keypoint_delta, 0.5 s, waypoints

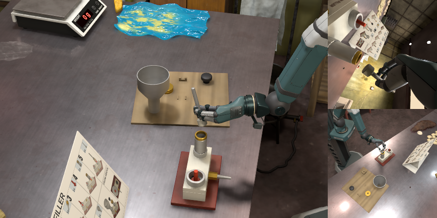R 97 1100 1279, -81 23 54, -58 -22 -79, 6, tips 15 35 124, 24 55 125, 6 58 124. Base. Camera 1334, -1 65 76, 100 1 0

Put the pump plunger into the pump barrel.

R506516481487479489497482498t500516494i497491496m500493497 B500500500
